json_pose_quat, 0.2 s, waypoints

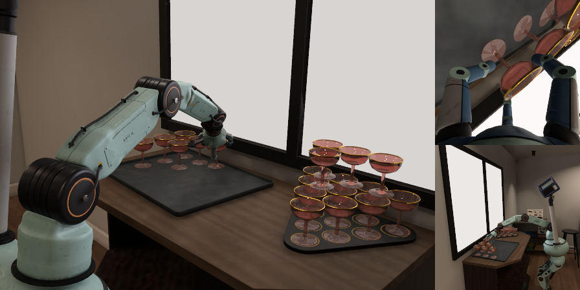R 744 344 94, 53 47 -70, 53 47 71, 79, tips 0 -32 147, 47 27 148, -49 28 148. Base. Camera -383 -818 581, 67 69 -28, 72 -70 2
{"arm": {"position": [0.744, 0.344, 0.094], "rotation": [0.159, 0.381, 0.841, 0.350], "gripper": 0.079, "thumb": [0.000, -0.032, 0.147], "index": [0.047, 0.027, 0.148], "middle": [-0.049, 0.028, 0.148]}, "base": [0.000, 0.000, 0.000]}

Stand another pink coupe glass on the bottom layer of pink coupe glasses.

{"arm": {"position": [0.737, 0.330, 0.121], "rotation": [0.160, 0.381, 0.840, 0.351], "gripper": 0.076, "index": [0.044, 0.027, 0.148], "middle": [-0.046, 0.028, 0.148]}}
